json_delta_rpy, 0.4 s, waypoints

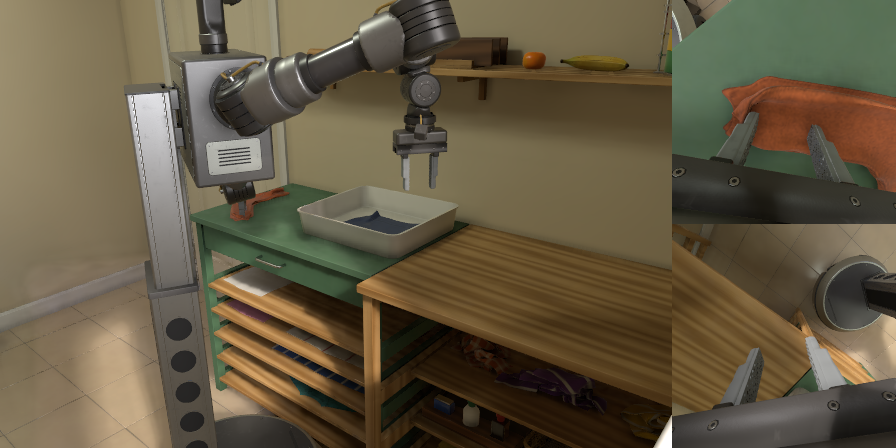R 433 -289 342, 0 0 -100, -98 22 0, 48. L 192 682 20, -1 0 -100, 27 96 0, 56. Base. Camera -150 -1420 704, 30 89 -34, 94 -33 -4

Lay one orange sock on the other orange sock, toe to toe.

{"right": {"position": {"x": 0.0, "y": 0.2, "z": 0.0}}, "left": {"position": {"x": -0.3, "y": 0.4, "z": -3.3}}}
